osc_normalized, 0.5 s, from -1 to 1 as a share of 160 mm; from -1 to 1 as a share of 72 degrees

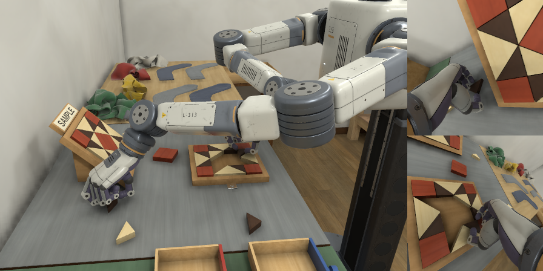R 400 66 20, 0 4 -100, 69 -72 -3, 14, tips 17 27 107, 18 66 108, 6 45 63, -10 42 56, -22 42 51. L 741 253 6, 0 0 -100, -92 -38 0, 19, tips 17 -23 106, 17 -70 108, 6 -44 74, -10 -40 66, -21 -39 59. Camera 587 899 475, -8 -90 -43, -100 9 0

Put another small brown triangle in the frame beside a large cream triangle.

[-0.007, -0.002, -0.003, 0.000, 0.000, 0.000, 0.76, -0.001, -0.036, 0.010, -0.006, 0.034, 0.016, 0.000, 0.000, 0.000, 0.000, 0.000, 0.000, 0.000, 0.000, 0.000, 0.001, 0.006, 0.000, 0.000, 0.000, 0.000, 0.76, 0.006, -0.032, 0.000, 0.010, 0.031, 0.000, 0.000, 0.000, 0.000, 0.000, 0.000, 0.000, 0.000, 0.000, 0.000]
